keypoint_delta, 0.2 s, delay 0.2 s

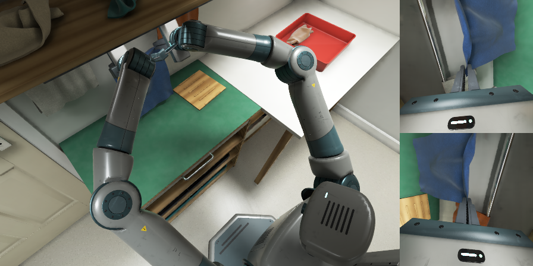R -159 546 727, -55 57 61, -38 -82 43, 3. L -299 546 603, -55 58 60, 39 82 -43, 9. Base. Camera 903, 0 85 52, 100 0 0

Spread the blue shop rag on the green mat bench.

R499501501499496502502503498 L499501501497495502501503498 B500500500
